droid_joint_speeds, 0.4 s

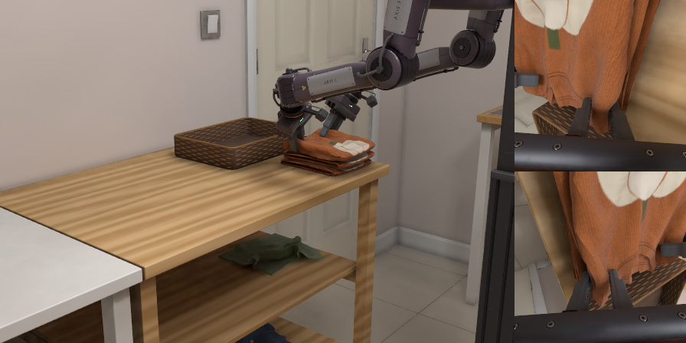R joints 6 -8 13 72 -46 -58 34, 508 -83 889, 26 48 -84, 0 87 50, 23. L joints 7 -2 0 71 -46 -51 47, 506 59 888, 26 -48 -84, 0 87 -50, 23. Torso joints 947. Base. Camera -591 1471 1341, 63 -72 -29, -75 -66 -1

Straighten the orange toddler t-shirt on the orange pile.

[0.00, 0.00, 0.05, 0.02, -0.06, -0.03, 0.02, 0.69, -0.01, 0.01, 0.04, 0.02, -0.06, 0.00, 0.01, 0.68, 0.000, 0.000, 0.000, 0.000]
